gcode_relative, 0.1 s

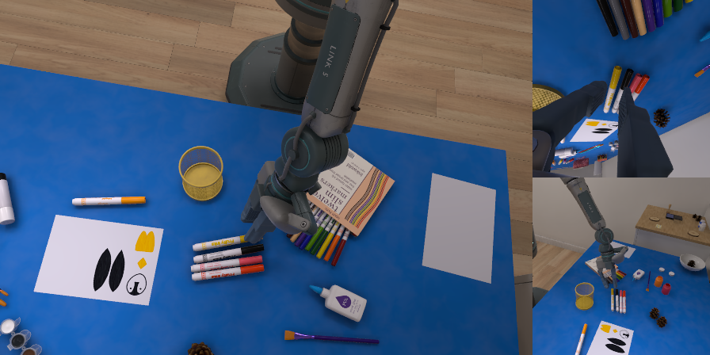R 747 -105 57, 37 -25 -89, 90 32 29, 24. Camera 915 -141 843, -34 5 -94, -13 99 10

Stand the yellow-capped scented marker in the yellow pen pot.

G91 G1 X-0.1 Y0.2 Z-9.9
